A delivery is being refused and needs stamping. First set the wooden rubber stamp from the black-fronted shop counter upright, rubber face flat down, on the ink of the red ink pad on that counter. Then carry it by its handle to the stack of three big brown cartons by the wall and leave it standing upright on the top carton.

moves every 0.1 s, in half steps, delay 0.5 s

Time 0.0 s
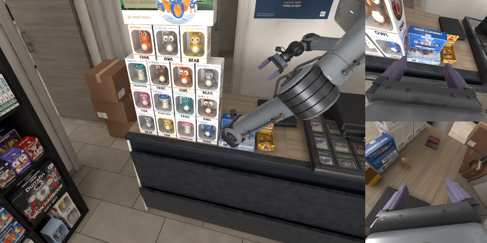C537 R619656567425566496468469589094e709599508 L558672450526558578595499469094e570568359

hold
L501500479492502504500
L501502448480504510500
L502502427472506514500
L505500425472506514500
L508500429469508515500
L507500431469508515500
L507498432469506515500
L509498431469506515500
L512498430469508515500
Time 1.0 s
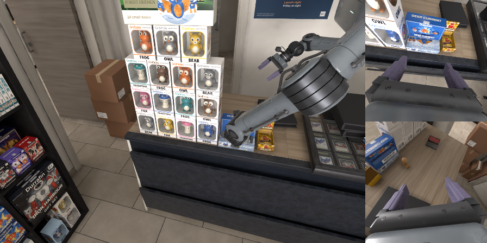C537 R619656567425566496468469589094e709599508 L559672436522573565594502466094e569560351

L511496432470508513500
L512496430470506513500
L512494430469506515500
L515492427468508514500
L516492425469506515500
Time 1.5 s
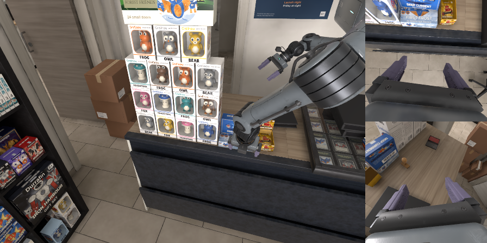C537 R619656567425566496468469589094e709599508 L561671415512592537590505457094e570551344

L516490423469506515500e507482486
L519490420469506515500
L521486416469506515500
L528486408469506515500e532496469
L527484410472506514500e541496461
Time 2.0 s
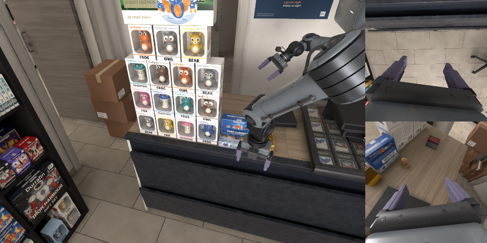C537 R619656567425566496468469589094e709599508 L565669394500600508587504451094e573545338

L527484416475506510500
L519488441483504507500
L507496475
hold
hold
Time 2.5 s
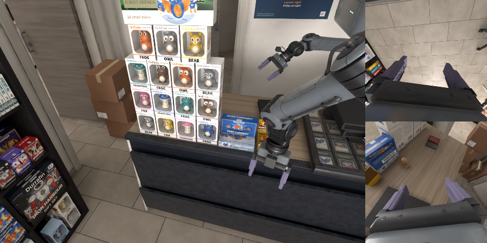C537 R619656567425566496468469589094e709599508 L572665370486597481583501445094e580542330

hold
B500497497
B501491489
B502482478
B502472467
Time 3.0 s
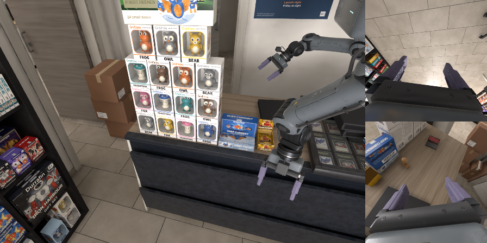C537 R619656567425566496468469589094e709599508 L573664364484596476583500444094e583541327

B502464457
L503502503 B502457448
B502450440
B502445434
B501441429
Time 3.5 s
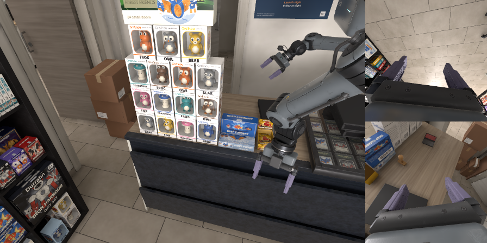C537 R628656576425566501473469591094e714599512 L569664377482596477579500439094e577541340

B501438425
B501437424
B502437424
B502439425
B501441428
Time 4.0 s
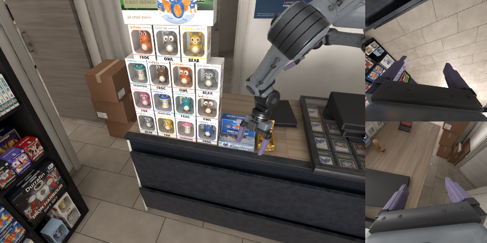C537 R668656607427566519496469595094e736599524 L564664428477596482562500422094e563541389

B501445433
B502450440
B502456448
B502464456
B502472465
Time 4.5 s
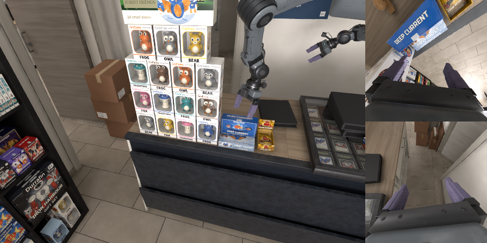C537 R725656631436566539523469592094e766599532 L573664490473596489537500407094e561541453

B501480476
B501489487
hold
hold
hold
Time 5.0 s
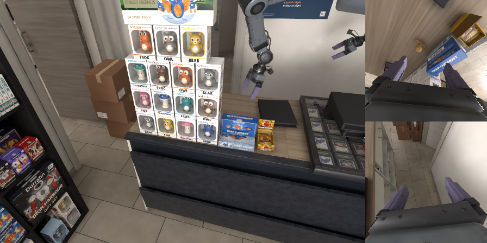C537 R766656637445566550541469586094e787599532 L590664527472596494518500402094e570541494

hold
hold
hold
L481528500499494502460
L460558501499490504460
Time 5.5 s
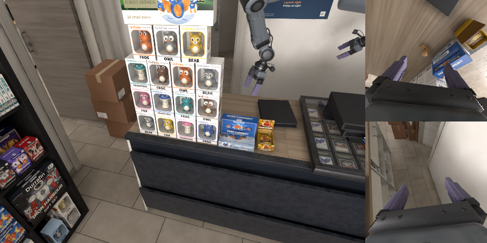C537 R770656637446566552542469585094e789599532 L592664531471596495516500401094e572541499

L448570499499490504460
L443570495501490504500
L441570492501492503500
L446564492499494502466
L455552495499496502500
L467538497
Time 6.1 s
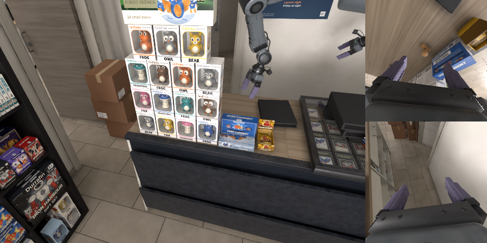C537 R770656638446566552543469585094e789599532 L586673532470595493521499402094e572546504

L482520496
hold
L500500500
hold
L500506500502498501497
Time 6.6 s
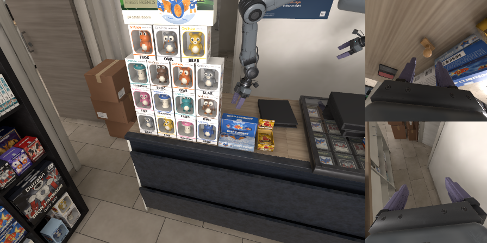C537 R770656638446566552543469585094e789599532 L571690530468594490527499404050e575555511

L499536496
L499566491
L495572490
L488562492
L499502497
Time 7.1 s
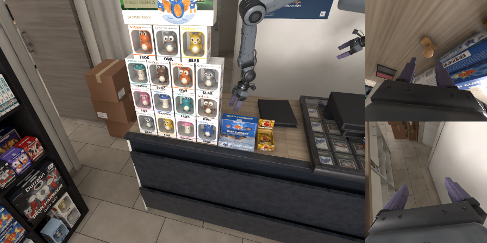C537 R770656638446566552543469585094e789599532 L570692530468594491528500404050e575555511

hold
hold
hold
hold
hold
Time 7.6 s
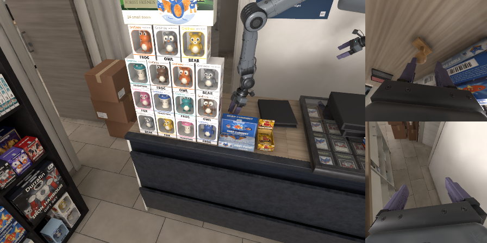C537 R770656637446566552543469585094e789599532 L569702529468594492528501404047e579563514

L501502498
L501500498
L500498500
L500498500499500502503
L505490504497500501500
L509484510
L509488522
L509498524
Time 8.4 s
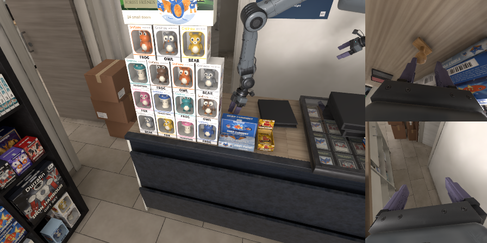C537 R770656638446566552543469585094e789599532 L569701529468594492528501404047e578562514

L501518515
L489536500500500500497
L487540494
L489538496
L488532498
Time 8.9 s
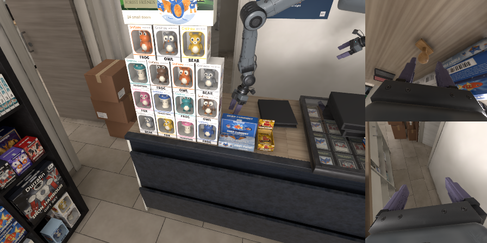C537 R770656638446566552542469585094e789599532 L571700533468594491528500404050e578562516

L492524497
L496512499
hold
hold
L500500500500500500497
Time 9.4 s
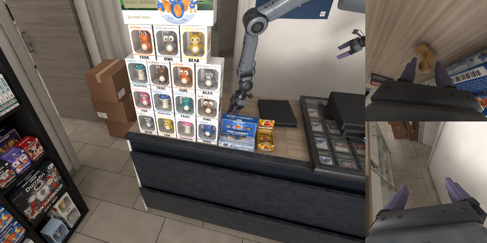C537 R770656638446566552543469585094e789599532 L568710532468594491528500404047e583570520

hold
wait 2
L500500500500500500497
hold
L500500500500500500497
hold
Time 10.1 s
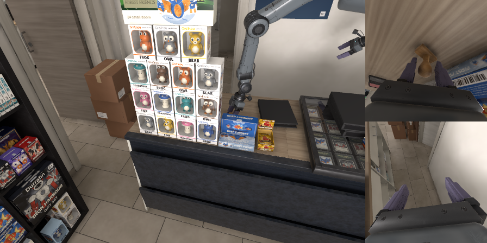C537 R770656638446566552543469585094e789599532 L568711532468594491528500404044e584571520

L500500500500500500497
hold
L500500500500500500497
hold
L500500500500500500497
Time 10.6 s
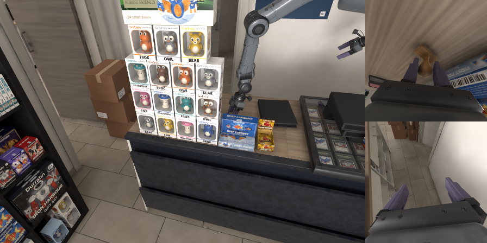C537 R770656638446566552542469585094e789599532 L568711532468594491528500404038e584571520

hold
L500500500500500500497
hold
L500500500500500500497
hold
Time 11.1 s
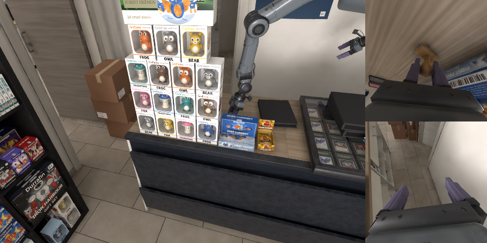C537 R770656638446566552543469585094e789599532 L568711532468594491528500404030e584571520

hold
L498470499
L494440504
L469434523499498502500
L448444545500496500500
L439458555500494500500
L439472548497492501500
L464488530
L490496511
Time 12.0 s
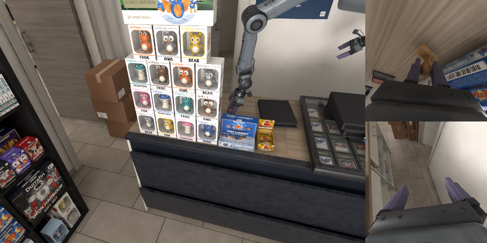C537 R770656637446566552542469585094e789599532 L565701534467594490528500404030e579563517

hold
hold
hold
B504505498
B511513495
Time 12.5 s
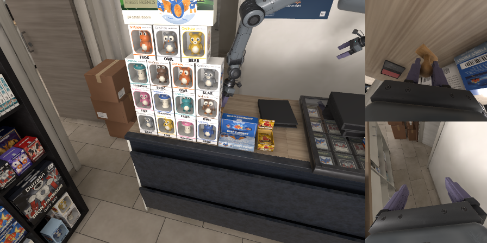C537 R770656638446566552543469585094e789599532 L553694544468594488532499405030e578560521

B518522492
B525531489
B531538486
B536543484
B539546483
B540548482
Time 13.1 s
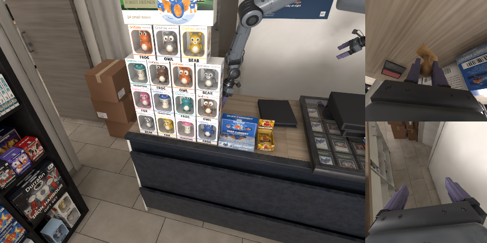C537 R767656638446566552543469585094e782599532 L549694546467594489531499405030e571560525

B540548482
B539547482
B536544484
B532538486
B527532488
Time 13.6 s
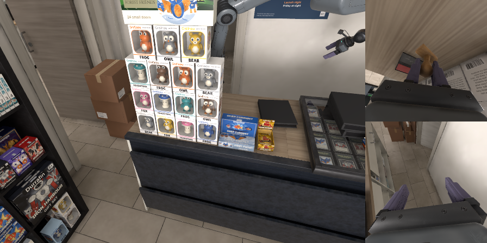C537 R741656642450566556549469581094e752599535 L518694566467594491525499403030e541560541

B520525490
B513516494
B506507497
hold
hold
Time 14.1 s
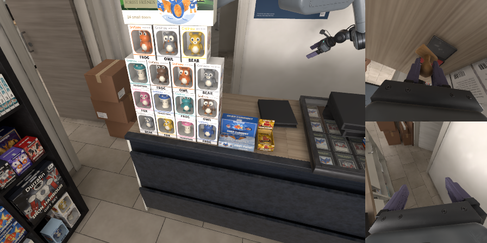C537 R720656647453566558553469579094e723599540 L493694583466594493520499402030e513560559

hold
hold
L479492469500488500500
L460486439500474500500
L450484423501468498500
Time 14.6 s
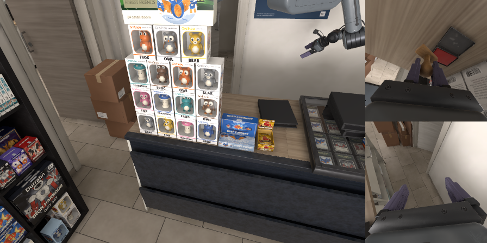C537 R715656649454566559555469578094e718599541 L487694588466594493518499402030e508560562

L455486429503466499500
L458488437503470499500
L465490448501478498500
L481494470500488500500
hold
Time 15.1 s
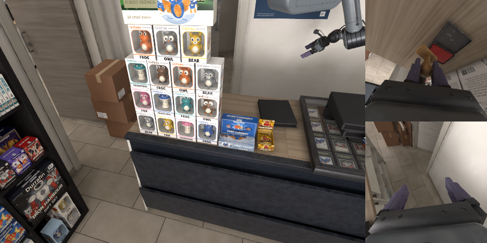C537 R715656649454566559555469578094e718599541 L481692580467594489531499405030e505557556

hold
L500500500
L500506500
L509532499498498499500
L519560500
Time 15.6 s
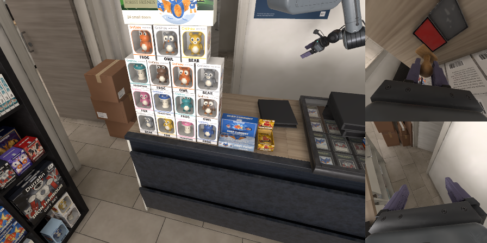C537 R715656649454566559555469578094e718599541 L473690566471594484549500413030e503555550

L519564500
L511554500
L503540499
L500528500
L500516500
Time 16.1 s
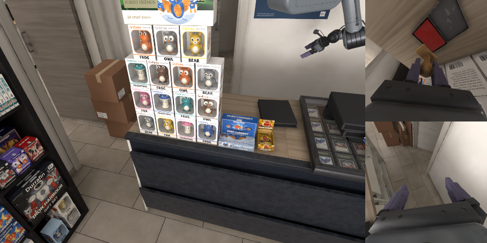C537 R715656649454566559555469578094e718599541 L474695566471594483550499413030e506561553

L500508500
hold
L500502500
hold
hold
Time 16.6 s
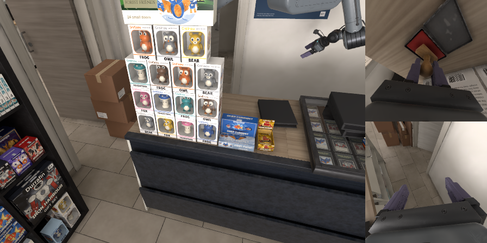C537 R715656649454566559555469578094e718599541 L476707566471594483550499413030e513571557

L500502500500500500513
hold
hold
hold
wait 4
L500500500500500500497
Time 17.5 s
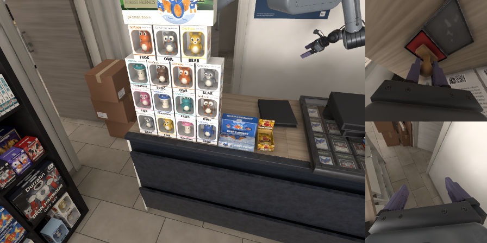C537 R715656649454566559555469578094e718599541 L476708566471594483550500414043e513572557

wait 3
L500500500500500500497
L500500500500500500497
hold
L500500500500500500497
hold
L500500500500500500497
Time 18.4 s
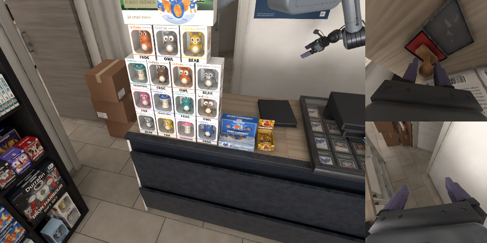C537 R715656649454566559555469578094e718599541 L476708566471594483550500413040e514572557

hold
L500500500500500500497
hold
L500500500500500500497
hold
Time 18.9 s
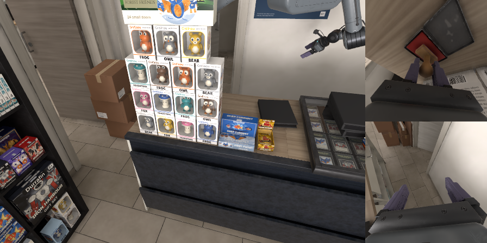C537 R715656649454566559555469578094e718599541 L476708566471594483550500413031e514572557

hold
L500476500
L497452501500502500500
L487440512500512500500
L483440524499520502500
L479444535499524502497
L477452534499522502500
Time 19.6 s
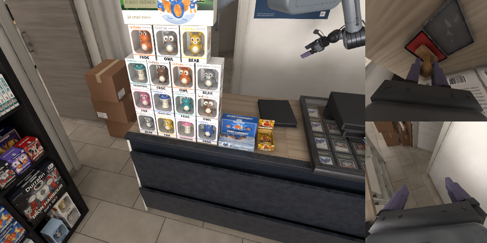C537 R715656649454566559555469578094e718599541 L476704566471594483550500413030e512570557

L486472523499514502500
hold
L500502500500500500500
L500500500
hold
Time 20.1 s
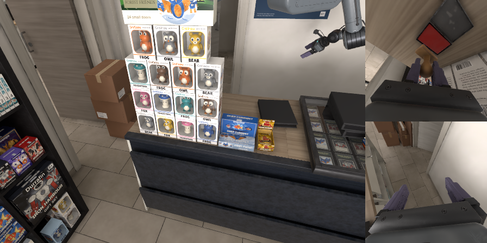C537 R715656649454566559555469578094e718599541 L471689574467594488533500406030e504555553

hold
hold
hold
B501504498
B503510496
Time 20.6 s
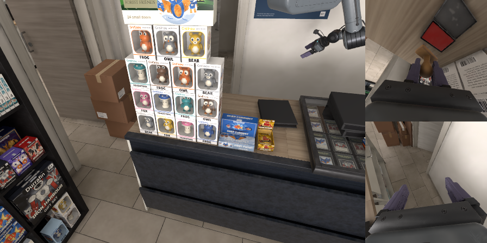C537 R715656649454566559555469578094e718599541 L471689574467594489533500405030e503555553

B504515494
B506519492
B507524490
B509529488
B510533486
B512537484
L500500500 B513541482
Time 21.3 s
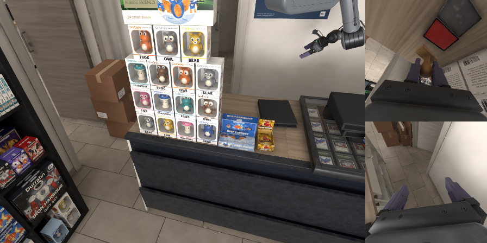C537 R711656647455566560556469577094e712599540 L465689577467594489531500405030e497555555

B514545481
B515549480
B516552478
B517555477
B518558476
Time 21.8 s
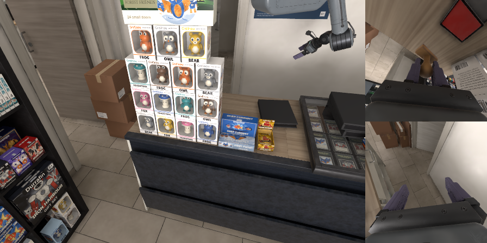C537 R698656644458566562560469574094e691599536 L449689586466594491526500403030e478555564

B520561474
B520563473
B521564473
B521566472
B522567471
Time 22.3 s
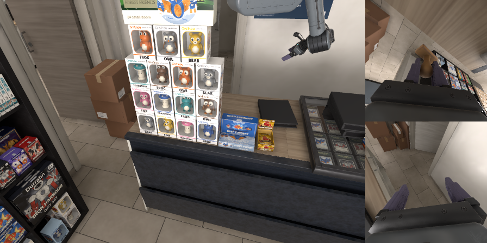C537 R673656639464566566566469568094e658599532 L420689604465594494517500401030e449555578

B522568471
B522569471
B522569471
B522569471
B522568471
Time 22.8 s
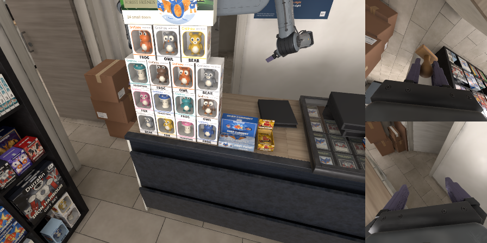C537 R647656636471566569573469561094e618599531 L392689626465594497507500400030e415555600

B522567472
B521566472
B520565473
B520563473
B520561474
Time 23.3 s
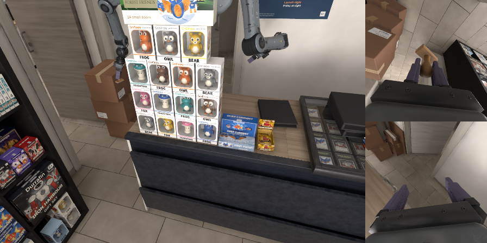C537 R617656636479566572579469552094e576599535 L362689655465594501496500400030e381555627

B519558475
B517556477
B516552478
B515549479
B514546481
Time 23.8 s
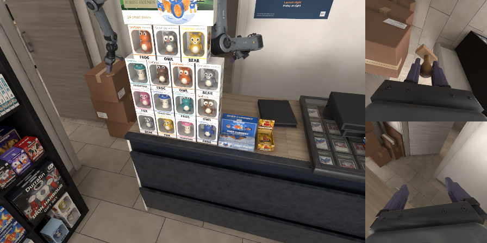C537 R588656639486566574584469544094e537599543 L336689686465594505485500401030e353555655

B513542483
B512537484
B510533486
B509529488
B508525490
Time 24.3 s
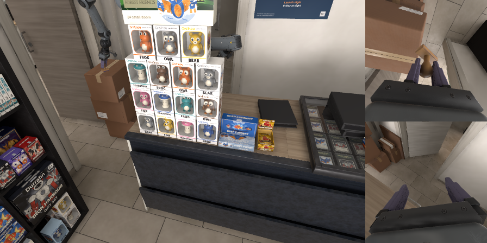C537 R565656644493566575588469536094e507599553 L319689712466594508477500403030e333555679

B506520491
B504515493
B503510496
B502505498
hold
